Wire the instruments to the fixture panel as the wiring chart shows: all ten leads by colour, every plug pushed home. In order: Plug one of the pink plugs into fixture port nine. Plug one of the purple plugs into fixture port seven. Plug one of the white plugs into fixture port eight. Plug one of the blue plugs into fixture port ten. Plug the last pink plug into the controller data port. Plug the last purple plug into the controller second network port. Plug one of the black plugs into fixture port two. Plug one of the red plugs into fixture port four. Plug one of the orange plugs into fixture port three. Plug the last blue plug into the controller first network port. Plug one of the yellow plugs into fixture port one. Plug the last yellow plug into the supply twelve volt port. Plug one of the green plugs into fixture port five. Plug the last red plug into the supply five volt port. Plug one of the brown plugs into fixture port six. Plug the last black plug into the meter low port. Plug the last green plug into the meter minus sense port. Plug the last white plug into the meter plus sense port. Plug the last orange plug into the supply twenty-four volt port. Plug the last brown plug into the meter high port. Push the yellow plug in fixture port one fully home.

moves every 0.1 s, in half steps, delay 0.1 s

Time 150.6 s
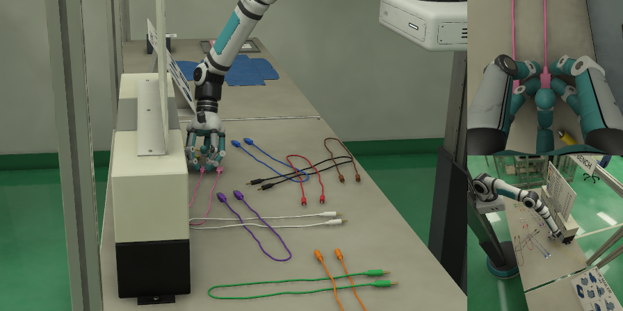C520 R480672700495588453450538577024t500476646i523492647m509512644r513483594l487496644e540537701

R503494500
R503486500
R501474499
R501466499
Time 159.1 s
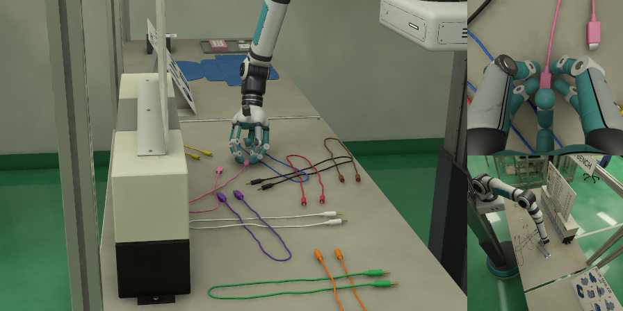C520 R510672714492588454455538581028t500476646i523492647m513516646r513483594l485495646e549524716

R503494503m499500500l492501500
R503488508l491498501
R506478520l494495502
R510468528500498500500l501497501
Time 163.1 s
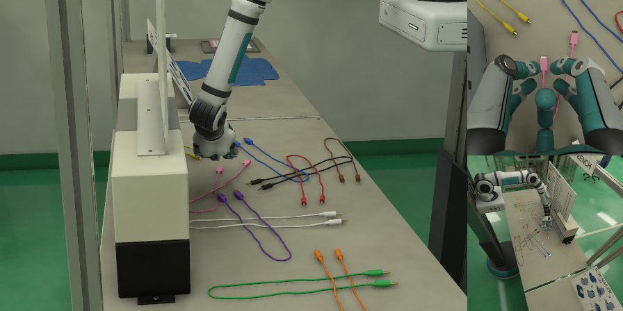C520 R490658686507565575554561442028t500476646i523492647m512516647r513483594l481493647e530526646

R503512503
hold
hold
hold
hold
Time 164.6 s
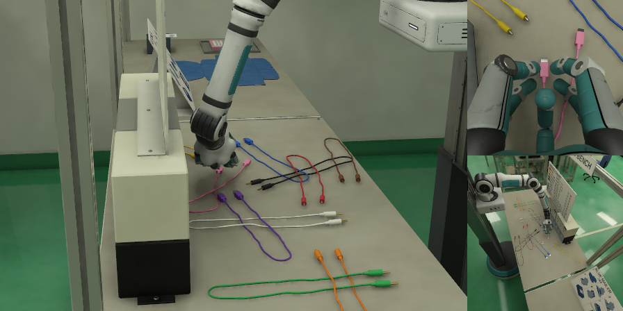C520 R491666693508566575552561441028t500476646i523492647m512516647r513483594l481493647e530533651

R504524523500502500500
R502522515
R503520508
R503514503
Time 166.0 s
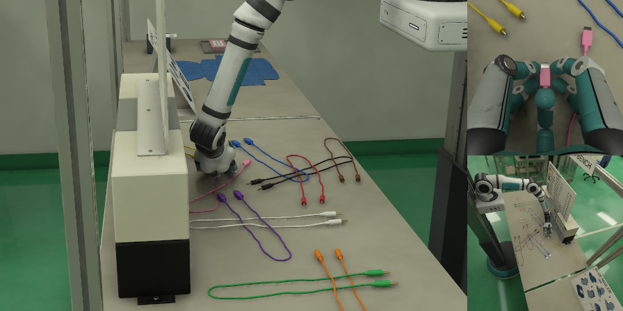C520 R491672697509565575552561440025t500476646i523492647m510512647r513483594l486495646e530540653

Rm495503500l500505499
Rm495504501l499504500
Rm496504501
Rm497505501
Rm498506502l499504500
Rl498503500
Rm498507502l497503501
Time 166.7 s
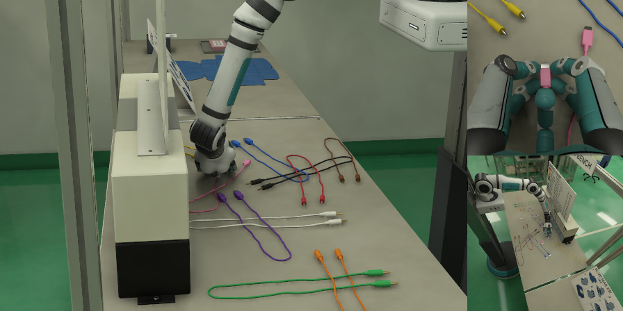C520 R491672697509565575552561440024t500476646i523492647m510512646r513483594l486496646e530540653

Rm499507502
Rm500508503l497502501
Rm494496499l507503499
Rm490489491l514505491
Rl513505491
Rm490491491l511506491
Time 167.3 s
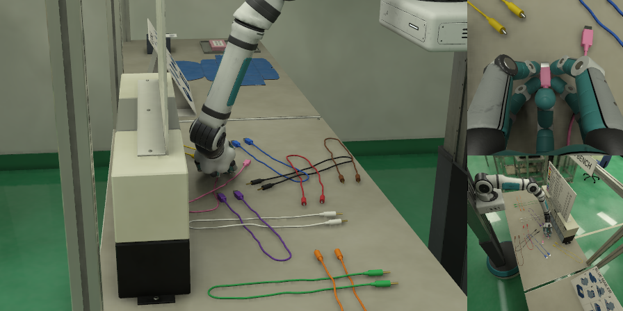C520 R491672696509565575552561440024t500476646i523492647m510510646r513483594l488495646e530540653

Rm489493493l510508492
hold
Rm490493494
Rl511507493
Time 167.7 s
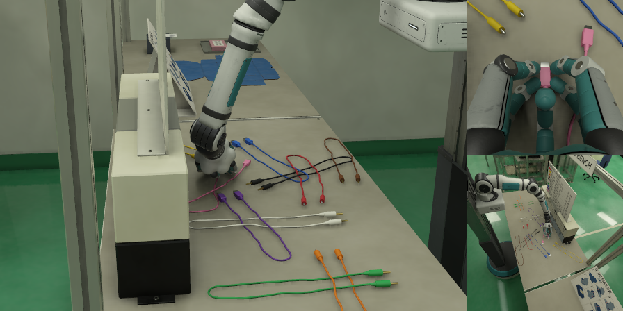C520 R491673697509565575552561440023t500476646i523492647m510510645r513483594l488495645e530540653

hold
hold
R501492501
R501484501
R501474501
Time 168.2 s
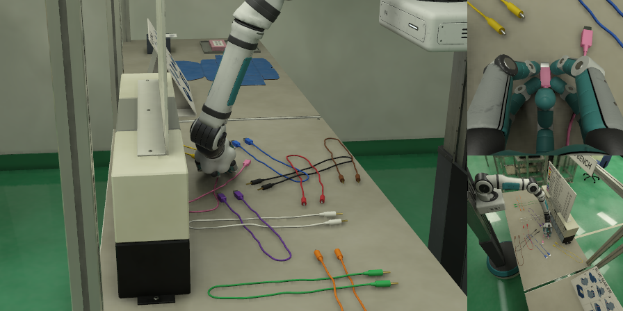C520 R491671697509565575552561440024t500476646i523492647m510510645r513483594l488495645e530538653

R501468501
R501464501
R501460501
R501468501
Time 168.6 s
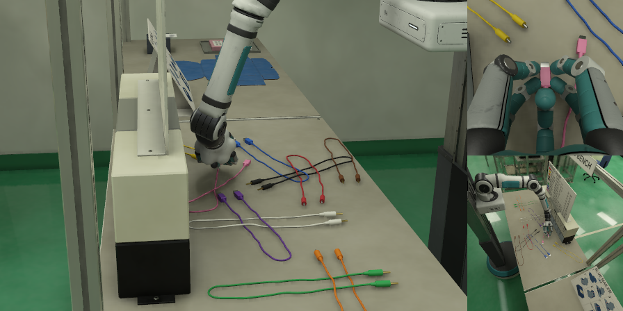C520 R491664697509566575552561440024t500476646i523492647m510510645r513483594l488495645e529531653

R501478501
hold
hold
R503498503
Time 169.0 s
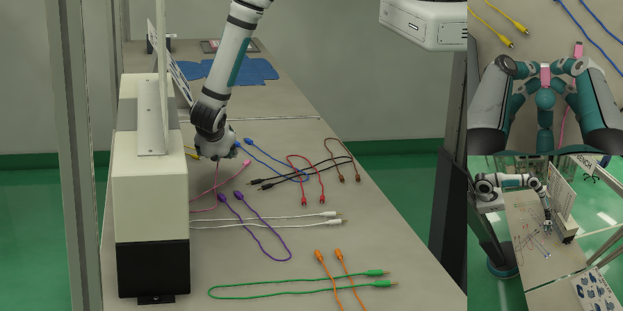C520 R491661697509566575552561440024t500476646i523492647m510510645r513483594l488495645e529528653

hold
R501496501
R501488501
R501476501
R506460503499502499500
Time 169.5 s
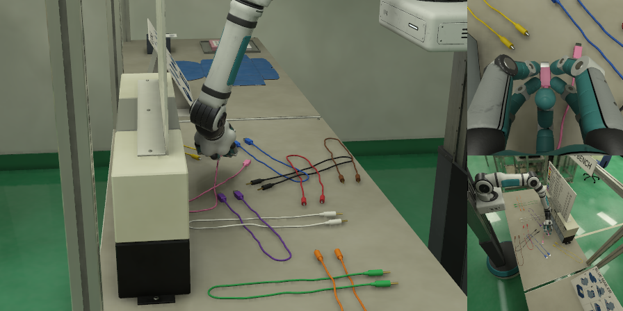C520 R491659697509565575552561440024t500476646i523492647m510510645r513483594l488495645e529525653

R510450507497508500500
R520448511494518500500
R532452516492530500500
R545462522489542500500
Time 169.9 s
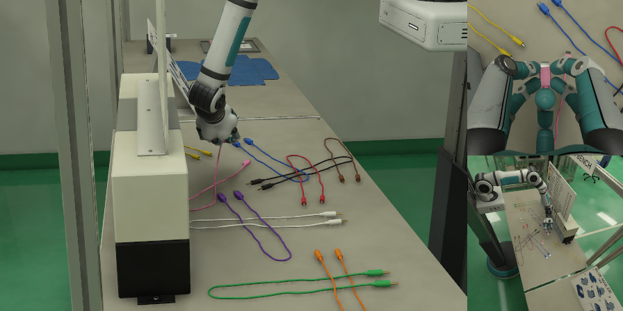C520 R495648698518568571543559432024t500476646i523492647m510510645r513483594l488495645e530514657

R552474526486552501500
R553480525484556499500
R552480521486558501500
R550480517486560501500
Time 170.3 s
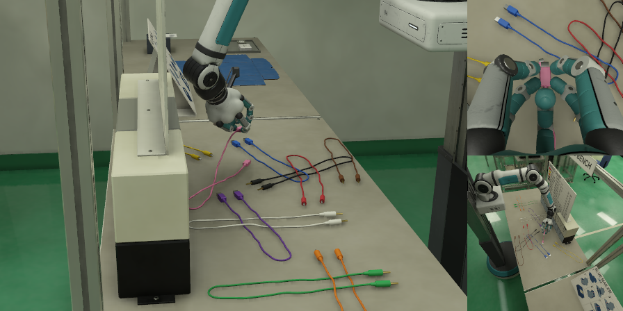C520 R505644702540574554517552416024t500476646i523492647m510510645r513483594l488495645e531509664

R546482512487560499500
R541482508487560499500
R537482504489560500500
R531480502490560499500
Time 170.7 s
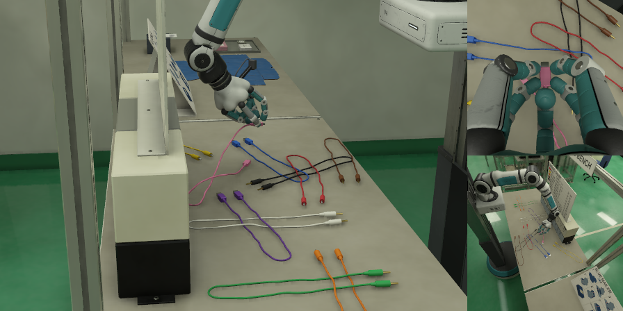C520 R515640704557578525477544413024t500476646i523492647m510510646r513483594l488495645e533506676

R528480499490560499500
R523482496490558499500
R517484494491558497500
R511484491491560497500
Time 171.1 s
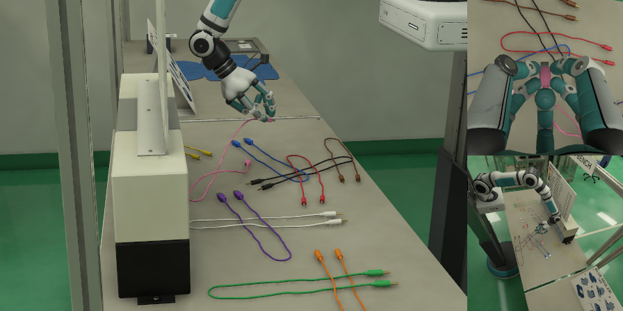C520 R521637702562578492442539428024t500476646i523492647m510511646r513483594l488495645e537503687

R507486490491560497500
R502486489493560496500
R495488487493560496500
R491490486493560496500
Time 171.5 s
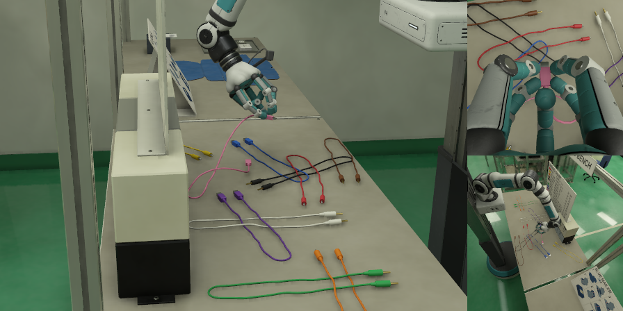C520 R520633699551575458415538464024t500476646i523492647m510511646r513483594l488495645e541503698

R488492486493558496500
R484494485496558496500
R481496485494560495500
R478498485494560495500
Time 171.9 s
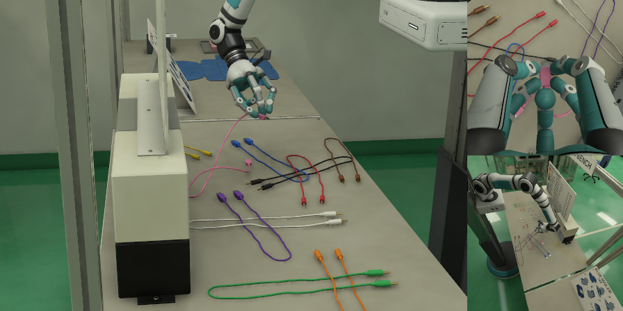C520 R517632695533572439408540497024t500476646i523492647m510511646r513483594l488495645e544502703

R474500487494560495500
R471502487494560495500
R468504487494558495500
R468508487494558495500
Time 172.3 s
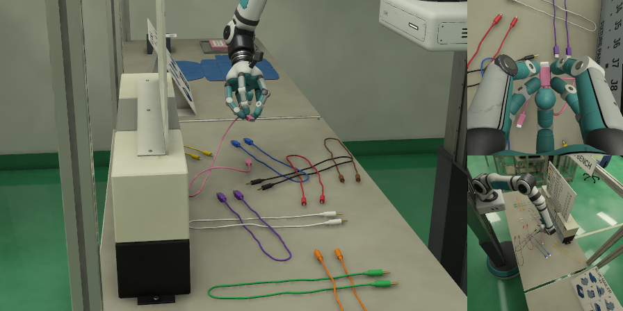C520 R508633692503568427420546539024t500476646i523492647m510511646r513483594l488495645e548502709

R467510488495560493500
R467512491494560492500
R466514493493560493500
R467516494494560495500
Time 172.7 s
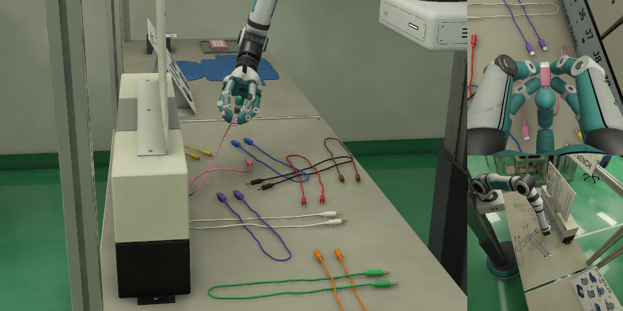C520 R501635690477566428444552565024t500476646i523492647m510511646r513483594l488495645e549501710

R467518494495558493500
R469522496494558492500
R472524495494558492500
R473524497495560493500
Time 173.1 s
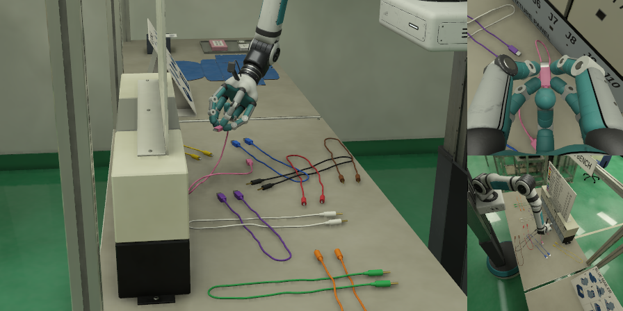C520 R492640690452565441480558579024t500476646i523492647m510511646r513483594l488495645e548502710

R473526497495560493500
R476528499494558495500
R479528499494558495500
R482530499494556495500
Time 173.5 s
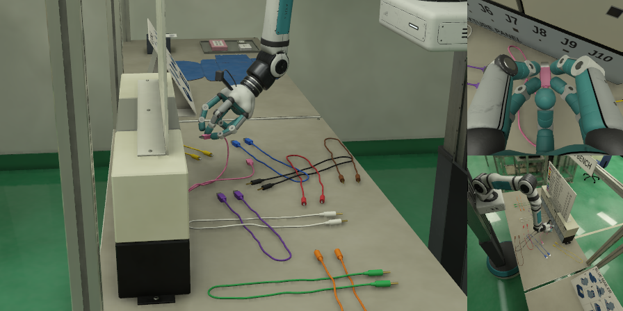C520 R485646691432566466523562575024t500476646i523492647m510511646r513483594l488495645e543505703

R480534498495550493500
R477536498497538494500
R473538497497528497500
R473534497500516500500
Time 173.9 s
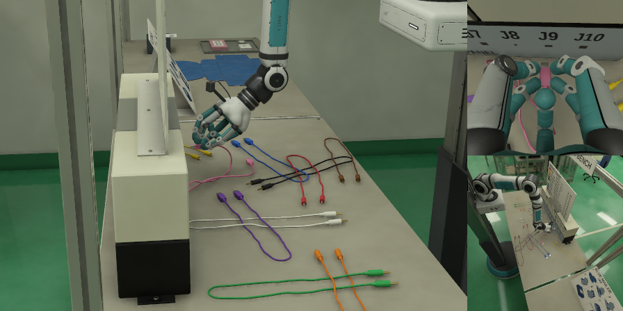C520 R480653692428568484545563563024t500476646i523492647m510511646r513483594l488495645e539509697

R474528495
R481516496
R489506498500500500500
hold
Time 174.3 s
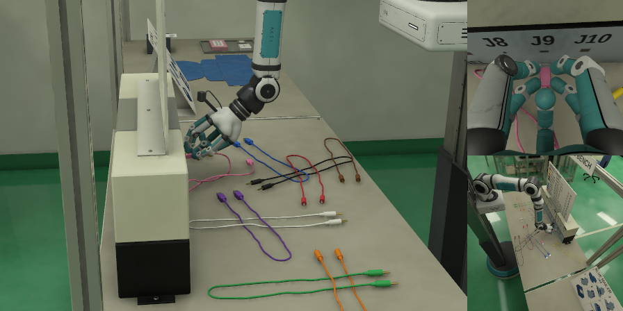C520 R475659691427568487548563561024t500476646i523492647m510511646r513483594l488495645e536516693

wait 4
R501498499
hold
hold
hold
R499498499499502501500
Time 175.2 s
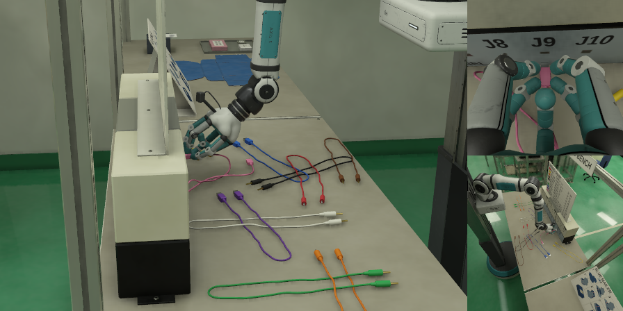C520 R474659691428568487548563561024t500476646i523492647m510511646r513483594l488495645e536516693

R494498497
R490498496497502500500
R487496496496504502500
R486496498
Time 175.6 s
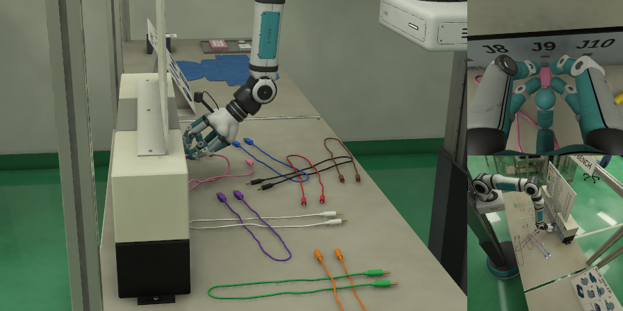C520 R472659690427567487549564559024t500476646i523492647m510511646r513483594l488495645e536516692

R487498499
R493498499
R494496497500500500500
hold
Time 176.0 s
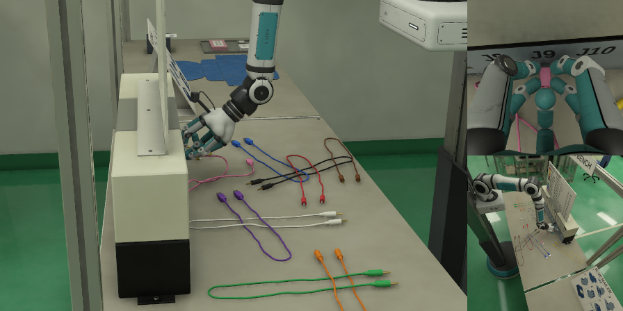C520 R470659690427567487549565558024t500476646i523492647m509511646r513483594l488495645e535517691

hold
R497498500
hold
hold
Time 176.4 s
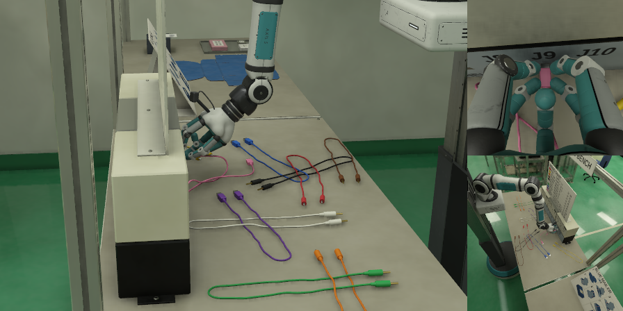C520 R470659690427567487549565558024t500476646i523492647m509511646r513483594l488496645e535517691

R494498500500500506500
R492496500499500510500
R492496500498500511500
R490498499498500511500
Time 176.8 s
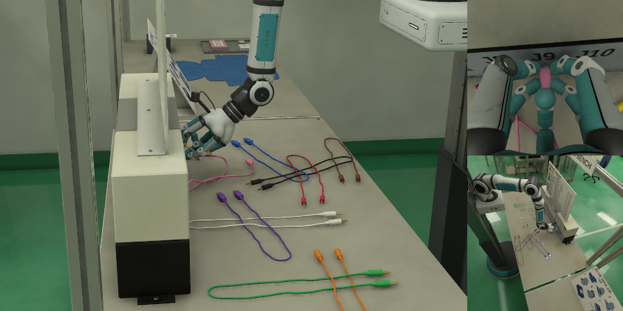C520 R469658690424563487546567557024t500476646i523492647m509512646r513483594l487497645e535519692

R490498499499500510500
hold
hold
hold
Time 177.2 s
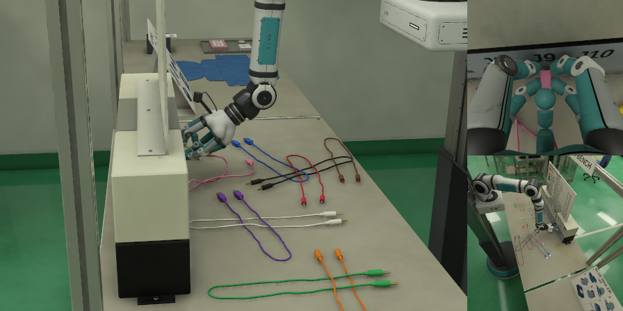C520 R469658690422561487544569557024t500476646i523492647m509513646r513483594l487498645e535520692

R493500502489500517500
R494502503479500532500
R500504503476500526500
R499500504481500515500
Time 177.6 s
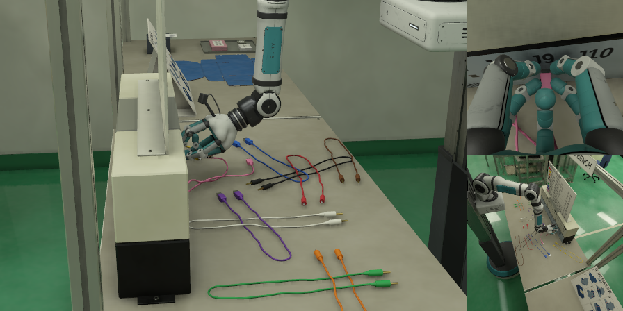C520 R469659690414547480533581548024t500476646i523492647m509512646r513483594l487497645e537529696

R499500501493500510500
R499500499509500508500m490492494
R497496497519500504500
R496494496521502498500
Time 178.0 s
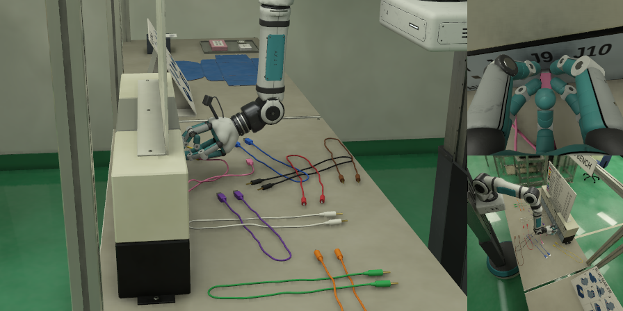C520 R469659690412544482530581550024t500476646i523492647m509512646r513483593l487497645e537531696

R496494496522502494500
R496494496524500492500
R494492497522500491500
R496492499518500492500
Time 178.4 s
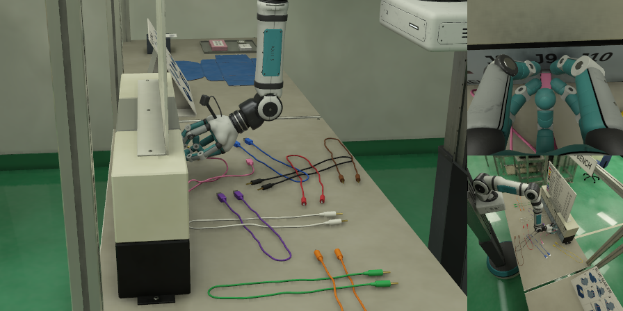C520 R469659690414550489534571561024t500476646i523492647m509513646r513483593l488497644e535527692

R496494499505500494500
R497498500491500497500
R497500503483500503500
R499500504479500508500
